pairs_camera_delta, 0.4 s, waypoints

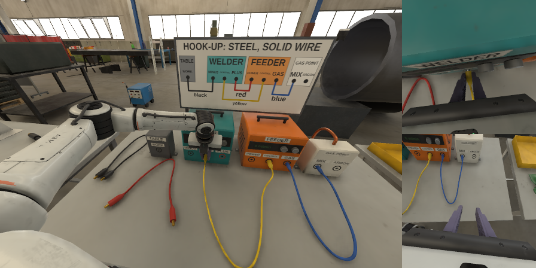R 498 228 191, 14 47 87, 96 16 -24, 40. L 23 112 649, 5 58 81, 99 9 -12, 17. Base. Head 26 35. Camera 527, 0 -82 -57

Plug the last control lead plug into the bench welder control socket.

R: position x=+0 y=+0 z=+1 rotation rx=-0.1 ry=+0.0 rz=+0.0 | L: position x=+2 y=-4 z=+7 rotation rx=+0.6 ry=+0.3 rz=-0.4 grip=-17 | base forward=+0 left=+0 turn_left=+0.0
